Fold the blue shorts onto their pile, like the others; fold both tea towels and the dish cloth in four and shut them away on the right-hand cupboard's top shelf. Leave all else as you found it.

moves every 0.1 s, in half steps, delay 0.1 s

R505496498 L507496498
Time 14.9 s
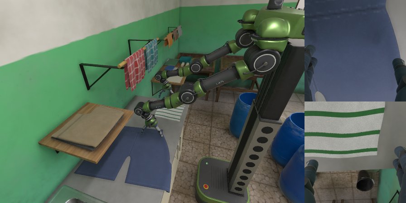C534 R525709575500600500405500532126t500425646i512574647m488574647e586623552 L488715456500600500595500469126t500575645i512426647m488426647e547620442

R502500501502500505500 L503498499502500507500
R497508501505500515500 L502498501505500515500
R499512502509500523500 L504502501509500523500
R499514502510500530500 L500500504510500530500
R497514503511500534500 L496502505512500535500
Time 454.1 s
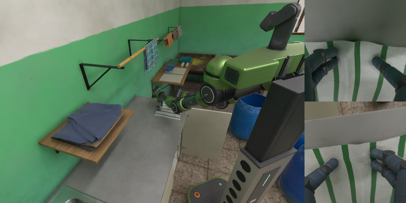C534 R552730542499600498462498407055t500462645i512534646m488534647e617662480 L508730561500600499538501592058t500538645i512463646m488462647e540661468

Rt500523495i500485497m500485497 Lm500500499
Rt500523494i500485497m500485497 Lt500502500
Rt500513497i500490498
Rt500503501i500496500m500495500
Rt500486505i500510503m500510503 Lt500503501m500500501
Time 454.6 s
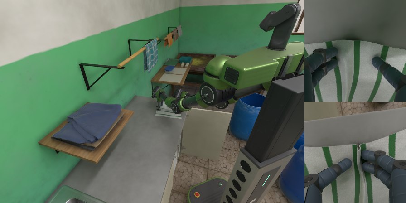C534 R552731542499600498462498407015t500486640i512518644m488518644e618662480 L508730561500600499538501592058t500538645i512463646m488463646e540661468

Rt500480505i500519504m500519504
Rt500479504i500521503m500521503
Rt500482502i500517501m500518501
Rt500486501i500511500
R502500501t500488501i500504500m500504500 L502500501500500500500
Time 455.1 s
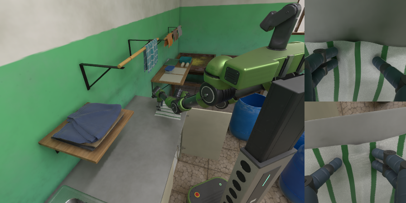C534 R552730542499600498462498407054t500467645i512538647m488538647e618662480 L508730561500600499538501593059t500539645i512463646m488463647e540661468

Ri500497500m500496500
Ri500493500m500493500 Lt500502501
Rt500498501m500493500
Rt500501501i500495500 Lm500499499
Rt500503500 Lt500501500
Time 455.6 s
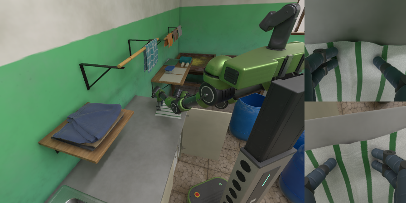C534 R552730543499600498462498407060t500458646i512536647m488536647e617662480 L508730561500600499538500593060t500540646i512463646m488463647e540661468

Rt500504500
Rt500505500
Rt500505500 Lt500500499
Rt500506500
Rt500505499 L503500497t500499499
Rt500505499 Lm500501501
Lt500499500
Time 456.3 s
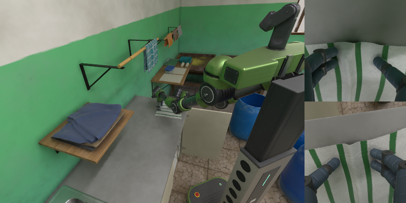C534 R552730543499600498462498408051t500465646i512533647m488534647e617662480 L508730561500600499538501593061t500540645i512463646m488462646e540661468

hold
Li500499501
Rt500498500i500502499m500501499
R506496502t500494501i500504500m500504500 L503494497t500499501
R508490507t500493501 L505490498
R510488512500496500500t500493501i500503500 L504488500500496500500
R511492515499492502500t500497500 L506490502499492502500
R511496515499490502500 L504494500499490502500
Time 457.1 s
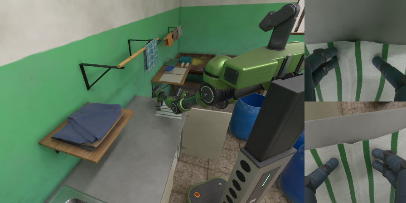C534 R552729544499600498463498407058t500461646i512537647m488537647e618663481 L509729561500600499538501593059t500539646i512462647m488463647e541662468

R513498516499490502500t500501500 L506498500497490501500
R511498515500490500500 L504498500497490501500
R511500515500488500500t500501500 L504498500497488501500
R508504512 L504504500
R507510505 L505510498
